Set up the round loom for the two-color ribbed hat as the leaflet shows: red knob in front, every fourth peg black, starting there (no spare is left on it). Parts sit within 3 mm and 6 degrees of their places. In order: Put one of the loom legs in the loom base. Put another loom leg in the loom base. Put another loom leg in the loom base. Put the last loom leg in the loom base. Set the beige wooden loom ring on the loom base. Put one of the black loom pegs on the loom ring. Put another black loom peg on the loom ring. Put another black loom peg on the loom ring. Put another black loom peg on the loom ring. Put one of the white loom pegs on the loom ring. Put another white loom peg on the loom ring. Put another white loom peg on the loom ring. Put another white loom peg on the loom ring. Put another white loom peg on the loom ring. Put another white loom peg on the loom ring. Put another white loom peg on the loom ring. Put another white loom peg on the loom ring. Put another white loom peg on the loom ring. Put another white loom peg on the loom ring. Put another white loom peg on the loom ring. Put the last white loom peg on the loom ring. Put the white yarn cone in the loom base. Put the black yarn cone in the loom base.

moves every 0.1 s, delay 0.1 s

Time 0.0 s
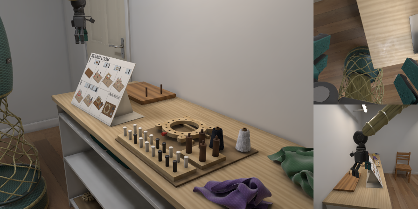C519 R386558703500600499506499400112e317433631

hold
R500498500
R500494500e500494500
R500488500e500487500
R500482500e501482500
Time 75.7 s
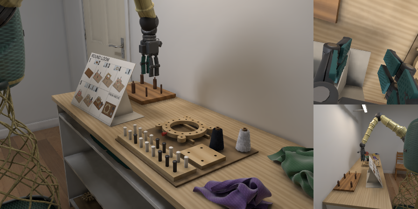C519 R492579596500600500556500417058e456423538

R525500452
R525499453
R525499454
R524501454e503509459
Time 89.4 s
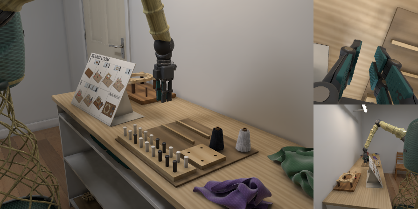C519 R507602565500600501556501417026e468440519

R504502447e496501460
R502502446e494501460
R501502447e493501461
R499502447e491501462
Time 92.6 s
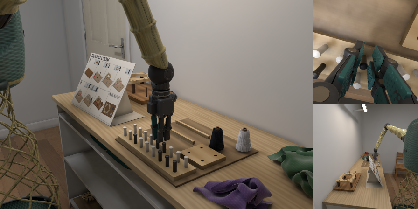C519 R503614492500600500556500417014e457448466

hold
R500493500
R500486500
R500478502e490485497
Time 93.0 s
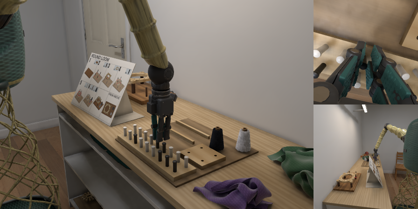C519 R503613491500600500556500417013e456447466

R500471505e487480499
R502464515e487477503
R505463528e490477509
R508472541499500500500e501484521
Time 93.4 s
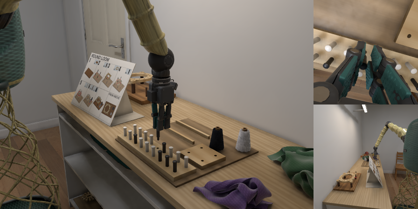C519 R504601494500600501556500417013e451439466

R509486550e511493529
R508493554
R505495554
R502494553
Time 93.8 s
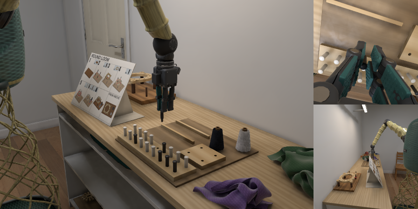C519 R508593515500600499556499417013e454434478

R499493554
R497493555e508497534
R496494555
R495494553
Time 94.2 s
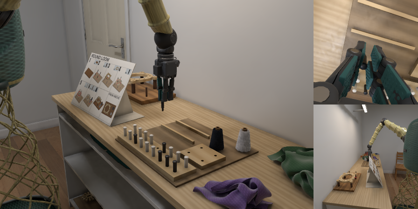C519 R508590538500600499556499417013e459431496

R493494553
R491493553e502496536
R489493553e501497535
R488493553e500497536
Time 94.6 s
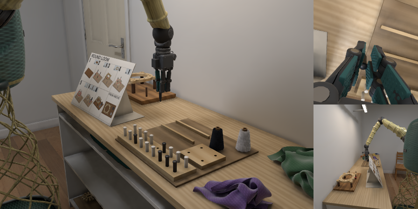C519 R505588562500600499556499417013e461429514

R487494553
R487494553
R486494552
R486494552e495500534
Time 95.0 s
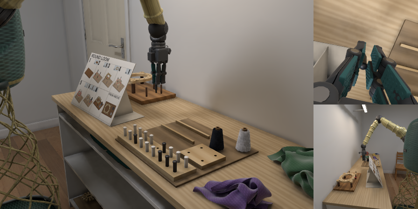C519 R500585585500600499556499417013e460428532

R485494552e495501533
R485494552e494501534
R485493552e492501535
R482494551e491501534
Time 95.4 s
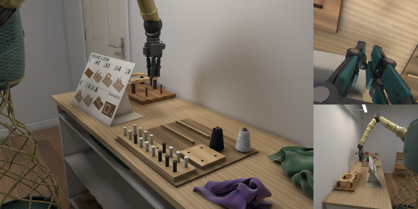C519 R494583608500600499556499417013e458428548

R481494551e491502534
R481494550e490502534
R480494550e488503533
R477495549e487503532
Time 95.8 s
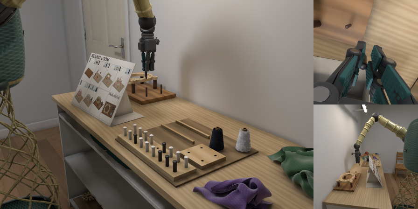C519 R487580631500600499556499417013e454428564

R475494549e486503532
R474494547e485502532
R472494546e484502531
R469495545e482502530
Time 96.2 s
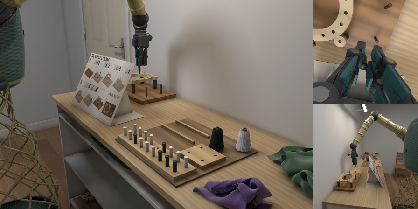C519 R476578652500600499556499417013e448430578

R468495543e481503530
R467498541e481504529
R467503537e482506528
R477510525
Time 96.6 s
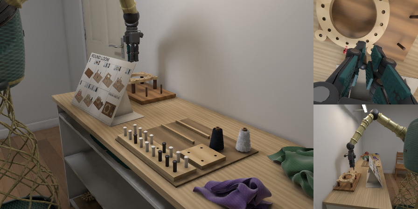C519 R463576671500600499556499417013e439431592

R488514513
R496510504
hold
R500499500
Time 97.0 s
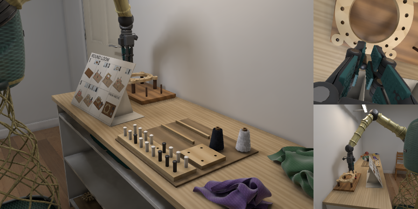C519 R456581679500600500556500417013e436435600

hold
R500502500500501500500
R501511500
R501520500
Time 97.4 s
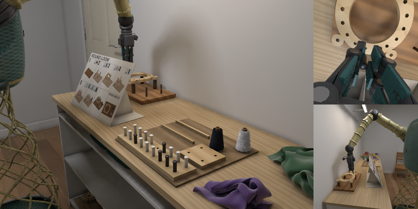C519 R456581679500600500556500417013e436435600

R500523500
R500520500
R500514499
R499511499
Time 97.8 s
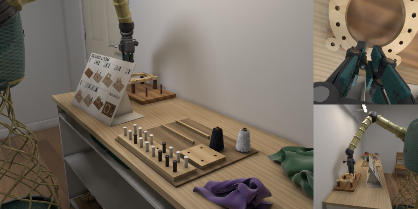C519 R456590679500600500556500417013e437441603

R499509500
R500508500
R500505500
hold
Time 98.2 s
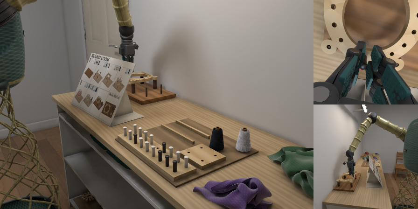C519 R456595679500600500556500417013e438443605

hold
R500500500
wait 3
R500500500500500500510
R500500500500500500507
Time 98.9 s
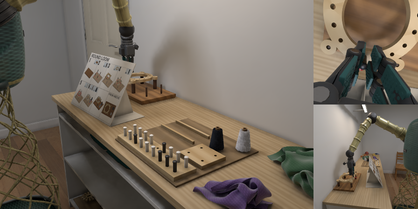C519 R456595678500600500556500417013e438443605

hold
hold
R499496500
R499487500
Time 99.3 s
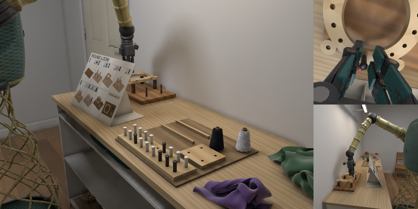C519 R456595678500600500556500417020e438443605

R503478496
R512472487
R521475476500500500506
R530487466
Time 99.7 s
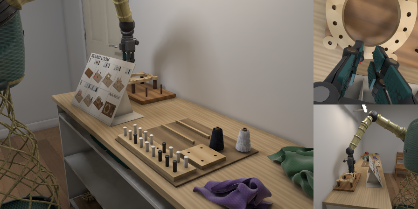C519 R458586676500600500556500417020e438437600

R532500459e522496468
R532504457e523498467
R530504456e521498468
R529503455
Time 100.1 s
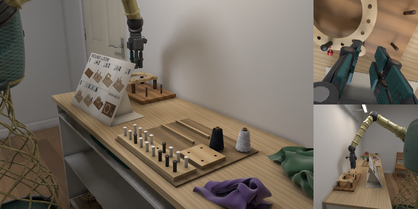C519 R472584659500600500556500417026e446434586

R526504454
R525504453
R523504452
R522503451e514497465
